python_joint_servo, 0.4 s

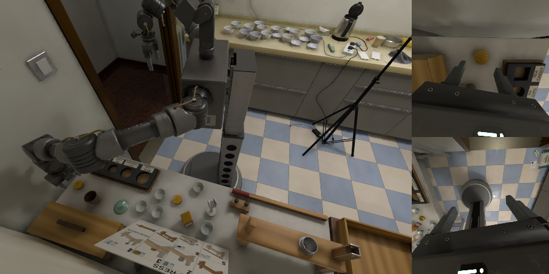R joints 134 28 -92 132 -75 41 -160, 353 -157 385, 0 0 -100, 0 -100 0, 110. L joints 93 40 -114 61 -61 13 92, 652 436 93, 16 -7 -98, -39 -92 0, 65. Torso joints 729. Base. Camera -23 770 924, 6 -63 -78, -99 -10 1
right.servo_j([2.342, 0.481, -1.607, 2.312, -1.303, 0.713, -2.793])
right.gripper.move(0.110)
left.servo_j([1.622, 0.701, -1.989, 1.065, -1.064, 0.221, 1.599])
left.gripper.move(0.065)
torso.move(0.729)
base.move(0.000, 0.000, 0.000)

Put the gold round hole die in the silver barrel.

left.servo_j([1.540, 0.642, -1.996, 0.961, -1.009, 0.231, 1.567])
